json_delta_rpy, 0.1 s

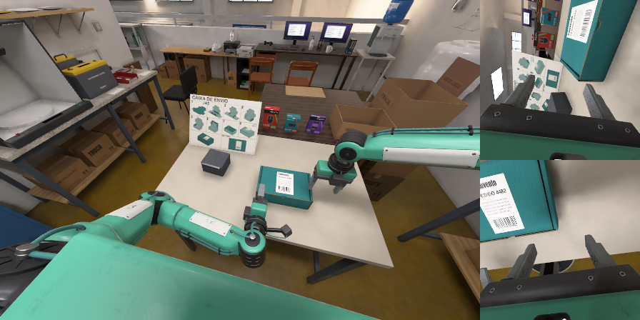R 533 -205 171, 0 0 -100, 3 -100 0, 80. L 459 18 144, 96 2 -29, -29 0 -96, 80. Base. Camera 133 18 679, 67 16 -73, 24 -97 0

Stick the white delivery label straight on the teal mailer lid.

{"right": {"position": {"x": 0.5, "y": -2.7, "z": 1.0}, "rotation": {"roll": 0.2, "pitch": 0.3, "yaw": 0.0}}, "left": {"position": {"x": -0.9, "y": 2.4, "z": 1.0}}}
